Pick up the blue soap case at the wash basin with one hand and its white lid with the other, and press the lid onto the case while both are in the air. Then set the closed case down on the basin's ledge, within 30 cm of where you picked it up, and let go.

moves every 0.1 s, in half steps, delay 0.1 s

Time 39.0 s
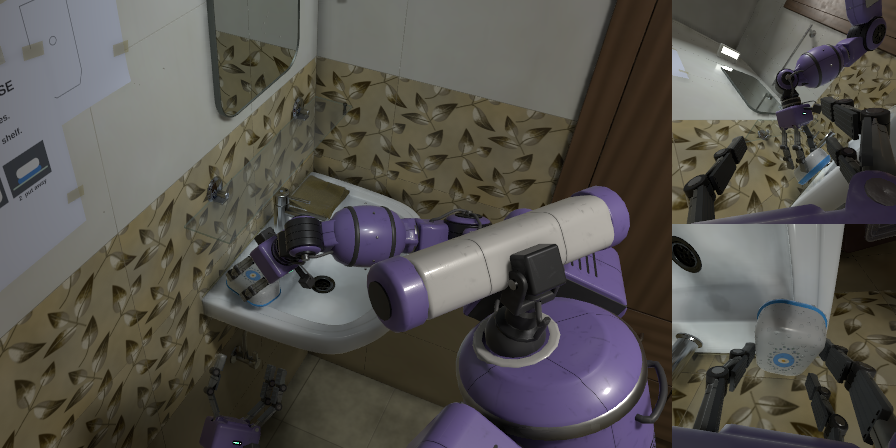C540 R465764514455580539434500425077e576722502 L469761447521438576587548514104e511762348

R484512505
R495502502
R500502500
hold
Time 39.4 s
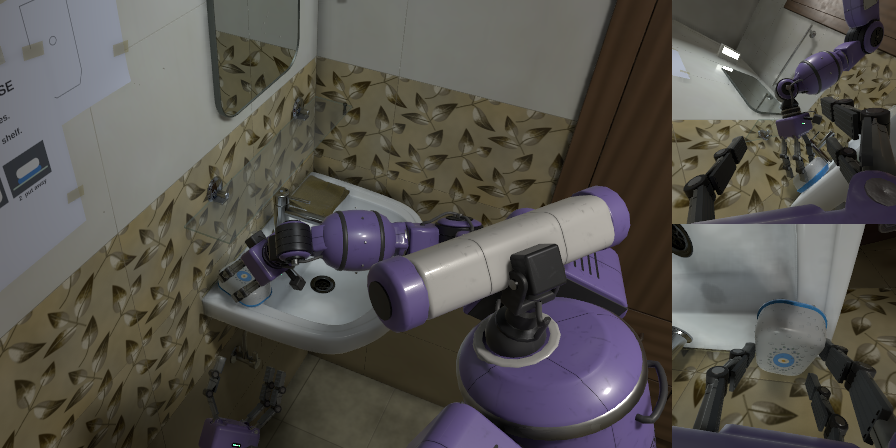C540 R461767516455580540435501424077e572723501 L469761447521438576587547514104e511762348

R500502500500500500531
hold
hold
hold
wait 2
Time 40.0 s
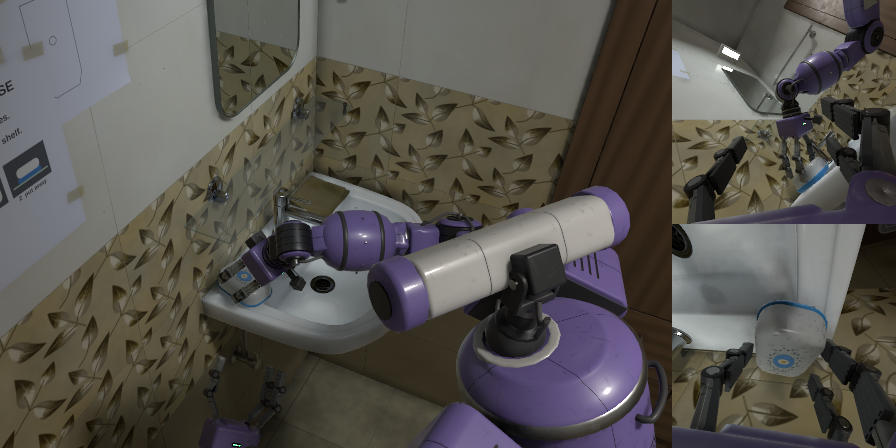C540 R461768516454580539435501424091e573723501 L469761447521438576587547514104e511762348

hold
hold
R501498498
R513490493
R529482488
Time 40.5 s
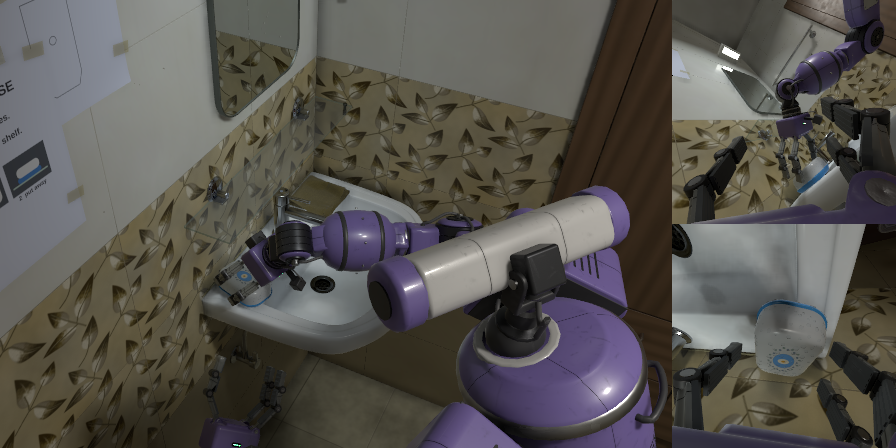C540 R461768516454580540435501424108e573723501 L469761447521438576587547514104e511762348

R547470480e539488507
R560458473e549484510
R566446469
R566442469
